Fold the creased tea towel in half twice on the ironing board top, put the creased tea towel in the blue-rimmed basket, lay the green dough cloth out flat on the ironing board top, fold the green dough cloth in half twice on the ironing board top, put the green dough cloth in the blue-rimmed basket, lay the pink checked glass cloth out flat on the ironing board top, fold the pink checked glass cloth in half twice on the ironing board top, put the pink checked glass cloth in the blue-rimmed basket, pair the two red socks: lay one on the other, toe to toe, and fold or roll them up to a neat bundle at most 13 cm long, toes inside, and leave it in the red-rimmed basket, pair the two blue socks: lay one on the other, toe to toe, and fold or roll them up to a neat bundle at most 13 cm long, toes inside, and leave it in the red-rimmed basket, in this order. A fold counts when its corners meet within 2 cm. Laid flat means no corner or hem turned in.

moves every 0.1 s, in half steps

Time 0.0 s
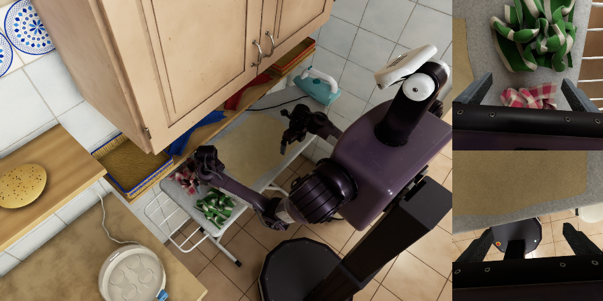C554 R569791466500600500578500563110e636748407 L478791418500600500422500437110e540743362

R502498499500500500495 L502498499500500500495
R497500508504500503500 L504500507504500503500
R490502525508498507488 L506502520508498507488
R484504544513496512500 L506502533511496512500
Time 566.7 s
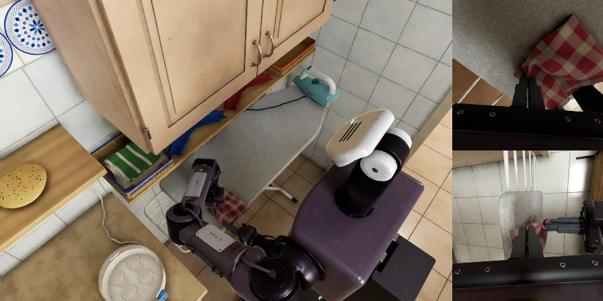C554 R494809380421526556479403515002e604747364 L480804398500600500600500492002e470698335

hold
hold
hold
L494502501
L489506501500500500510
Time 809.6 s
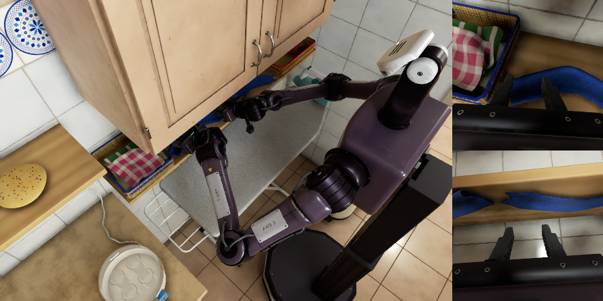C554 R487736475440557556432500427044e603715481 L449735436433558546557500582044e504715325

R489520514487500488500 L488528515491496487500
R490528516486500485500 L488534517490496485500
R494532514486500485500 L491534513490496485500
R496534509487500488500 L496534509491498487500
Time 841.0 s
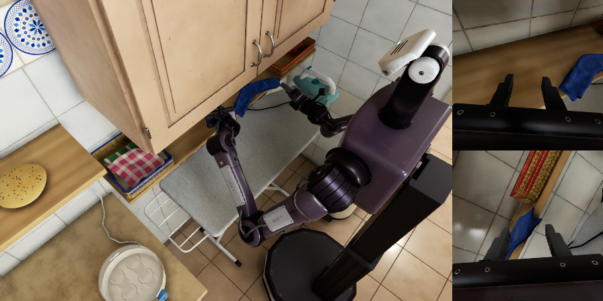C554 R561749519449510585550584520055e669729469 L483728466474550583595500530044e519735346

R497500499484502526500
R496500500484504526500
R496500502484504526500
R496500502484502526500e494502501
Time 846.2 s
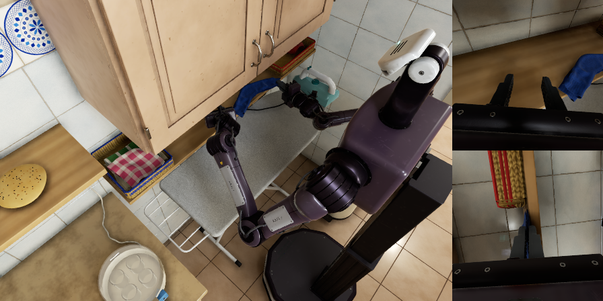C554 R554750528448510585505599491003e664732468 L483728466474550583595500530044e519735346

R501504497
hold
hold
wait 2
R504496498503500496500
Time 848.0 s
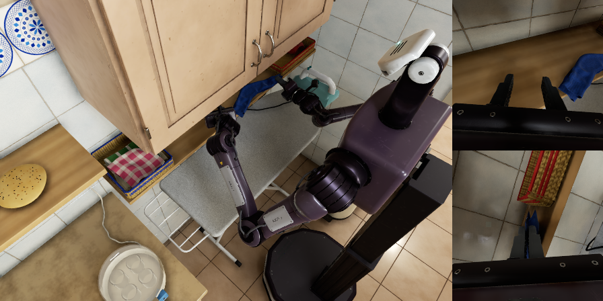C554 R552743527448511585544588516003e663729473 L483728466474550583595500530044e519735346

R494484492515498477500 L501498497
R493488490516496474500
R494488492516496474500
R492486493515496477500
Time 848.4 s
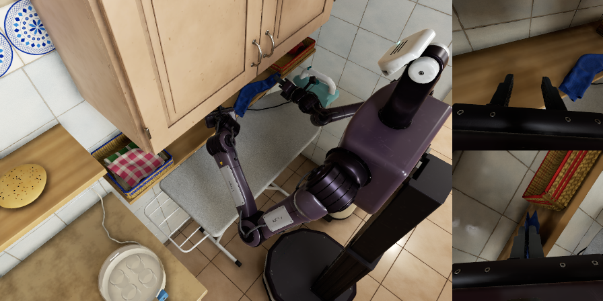C554 R550740526448511585560575527003e661728475 L483728466474550583595500530044e519735346

R492488493515496477500
R491488491517496476500
R491488491517496476500
R491488491514496475500
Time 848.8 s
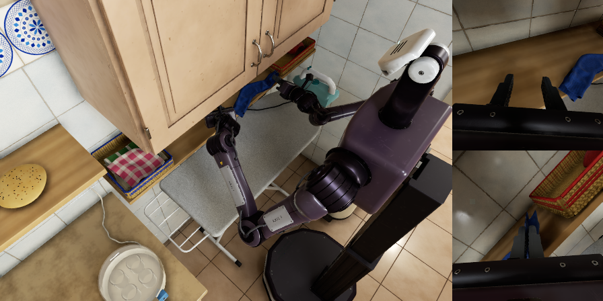C554 R548738525447510584571559538003e659728476 L483728466474550583595500530044e519735346

R491490491514496475500
R490490489515496477500e483496511
R490492489517496476500
R488492490517496476500
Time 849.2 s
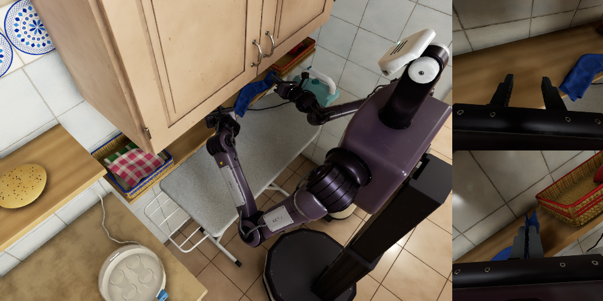C554 R546736523447510584580539546003e657727478 L483728466474550583595500530044e519735346

R488492490515496477500
R488492490517496476500
R488494490517496476500
R486494489515496477500
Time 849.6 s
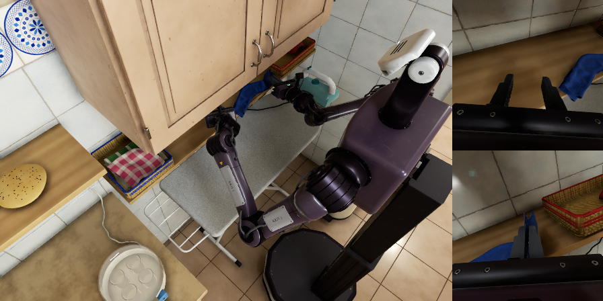C554 R543735521446510584584518552003e654728478 L483728466474550583595500530044e519735346

R486494489514496475500
R487496488516496474500
R488496490517496476500
R487498488515496477500e480496510
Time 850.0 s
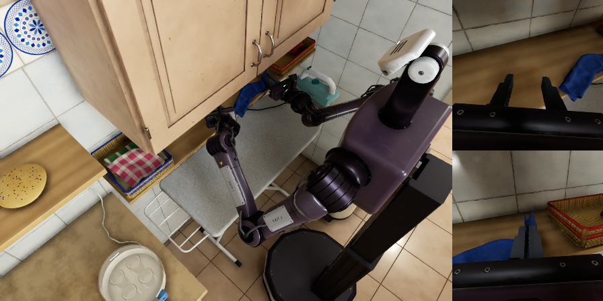C554 R539734519445510583583495555003e650728479 L483728466474550583595500530044e519735346

R486498489515496477500
R487498491517496476500
R488498490515496477500
R494498492508498485500
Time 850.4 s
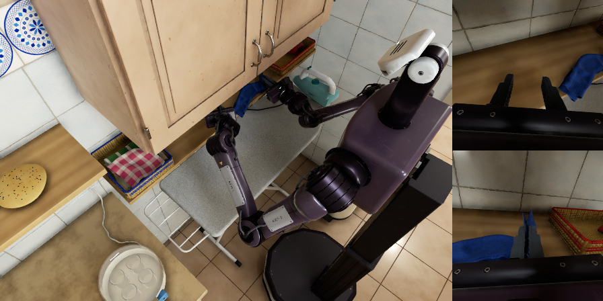C554 R536734518445511583579474556003e647728480 L483728466474550583595500530044e519735346

hold
R501498497
hold
hold
R495498494506498490500
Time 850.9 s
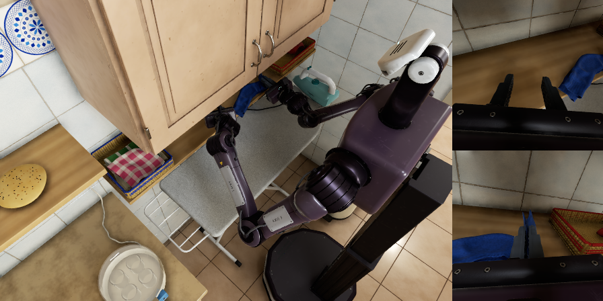C554 R535734517445511583578472556003e646728480 L483728466474550583595500530044e519735346

R488498490514496479500
R486498489517494476500
R487500491516494474500
R488500490514496475500
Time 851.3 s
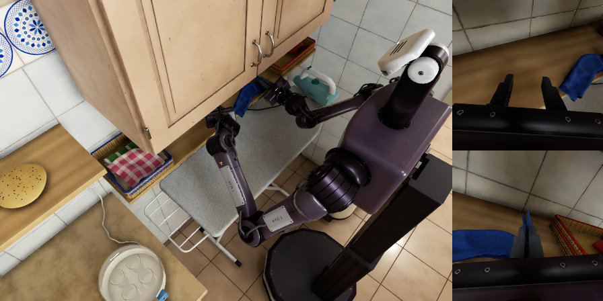C554 R532734516444512582569452554003e643728481 L483728466474550583595500530044e519735346

R487498491512496476500
R486500489511494474500
R486502489513494473500
R487500491513494473500e482490509
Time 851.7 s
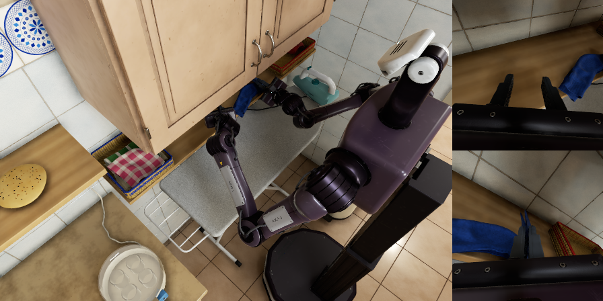C554 R529734514443515581556435551003e640727481 L483728466474550583595500530044e519735346

R487502493511494474500e483490511
R487502493512494476500e483494506
R488502490512494476500e482496505
R488500490511494474500e480494506
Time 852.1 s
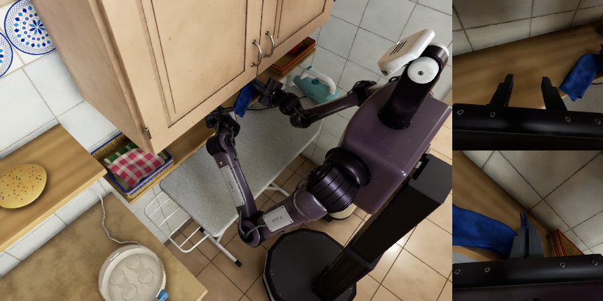C554 R525735513443519580539421547003e636726483 L483728466474550583595500530044e519735346

R487502491511494474500e482492505
R487502493511492474500
R487504493511492472500
R487504493509492473500
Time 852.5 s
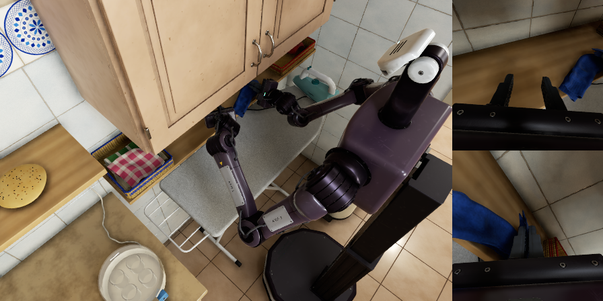C554 R522736511443524579519411541003e633724484 L483728466474550583595500530044e519734345

R487502493509492473500
R487504493510490475500
R488504495510490475500
R489508497506490472500
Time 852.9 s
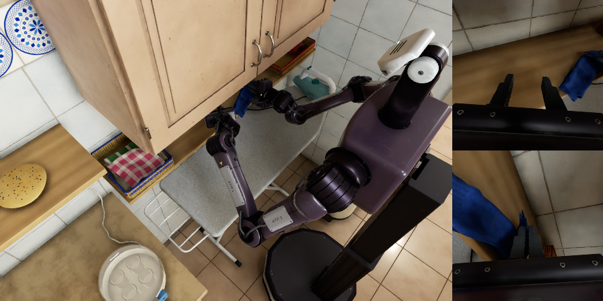C554 R519738510443530577498406535003e631722486 L483728466474550583595500530044e519734345

R488508495502490472500
R493510495500490473500
R496512493496490475500
R501512493487494480500
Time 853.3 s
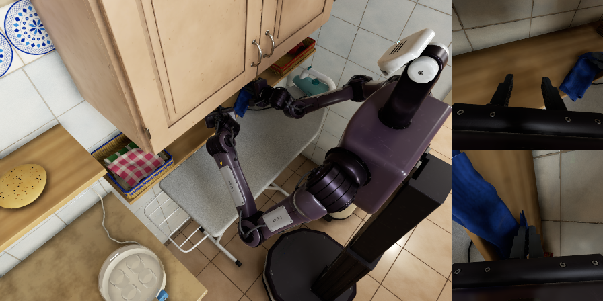C554 R516740510445542573476409534003e631722486 L483728466474550583595500530044e519734345

R506512490480498483500
R511512490478498484500
R512510492480498483500
R510510493482500487500
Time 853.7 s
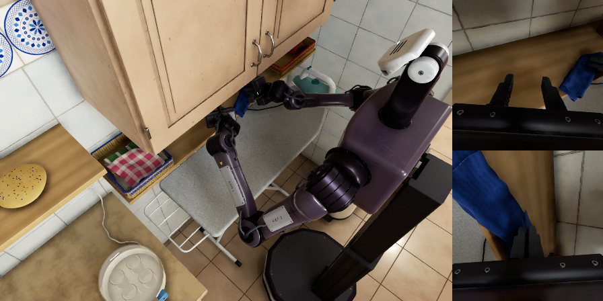C554 R518743508451559564464419547003e632730477 L483728466474550583595500530044e519734345

R508510494483502488500
R508508494486500489500
R508506494488500490500
R508506494491500491500
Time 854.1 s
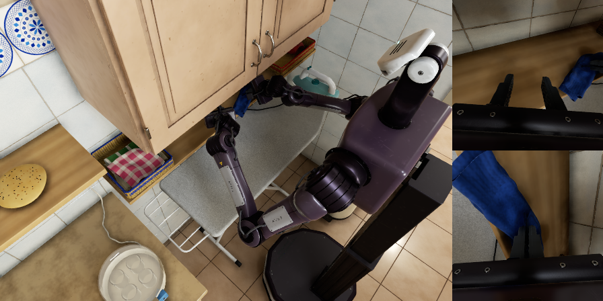C554 R519745507456570557458428555003e629735470 L483728466474550583595500530044e519734345

R507504496492500493500
hold
hold
hold
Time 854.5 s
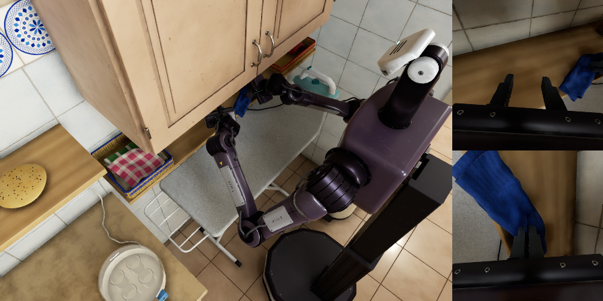C554 R520746507459573554456432558003e627737467 L483728466474550583595500530044e519734345

hold
R503498496497500499500
R504498494496500497500
R505500493496500497500
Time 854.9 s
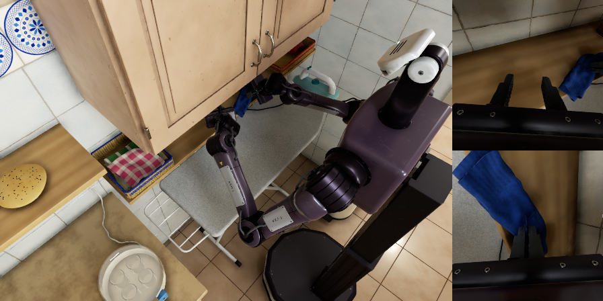C554 R520746506459574553455433559003e626737467 L483728466474550583595500530044e519734345

R506500495496500497500
hold
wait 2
R502498499500500500510
R502498499500500500507
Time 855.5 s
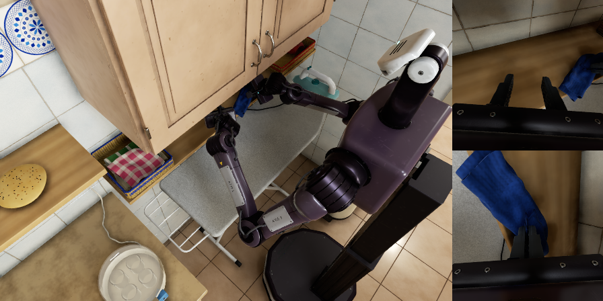C554 R520746506460575552454434560003e626737466 L483728466474550583595500530044e519734345

hold
R503498501
hold
R502498499
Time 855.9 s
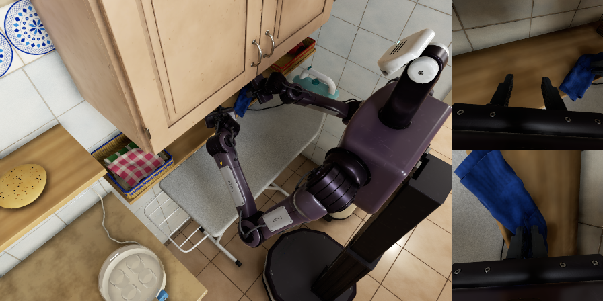C554 R520746506460576552454435560010e626737466 L483728466474550583595500530044e519734345

R502496499500500500510
R501494502
R499494503500500500514
R499496503
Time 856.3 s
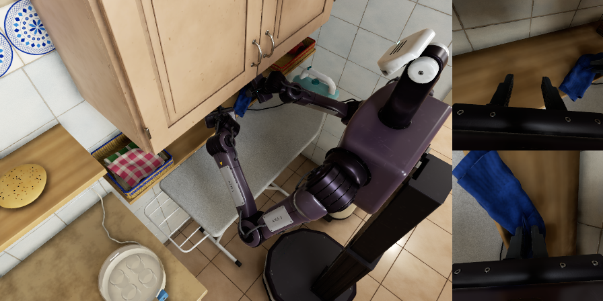C554 R520745507460576552454435560019e625737466 L483728466474550583595500530044e519734345

R501496502
R501494502
R501494502
R501496502
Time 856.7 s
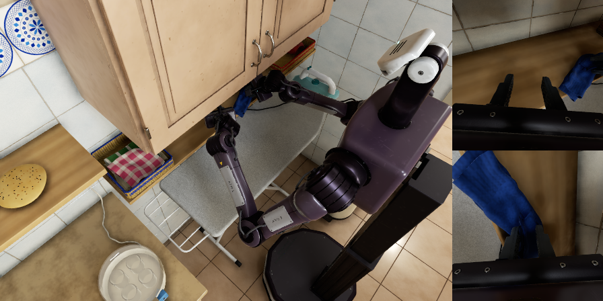C554 R519745507460576552454435560024e624737466 L483728466474550583595500530044e519734345

hold
hold
hold
R507498492497500499500
R512500485496500497500
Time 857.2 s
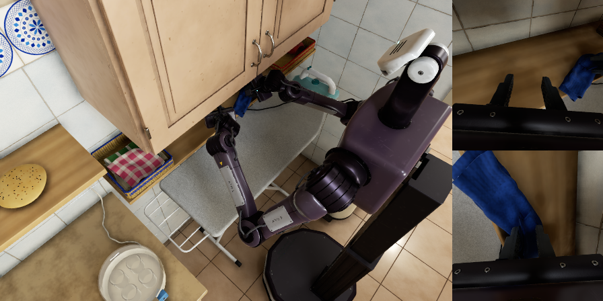C554 R520745507461576551454435561024e624737465 L483728466474550583595500530044e519734345

R517500480496500497500
R520498481
R518496482501500502500
R516496483504500503506
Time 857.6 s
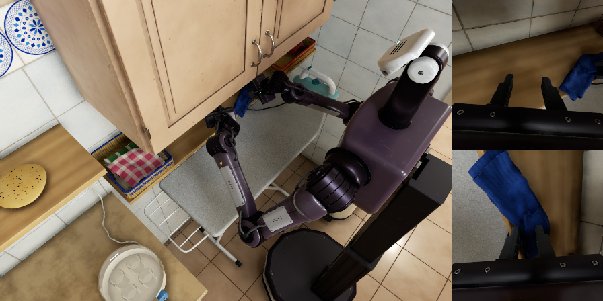C554 R523744503461577550453436561024e627738465 L483728466474550583595500530044e519734345

R514496484507498505500
R513494482511496508500
R512492483511496508500
R511492486508496507500
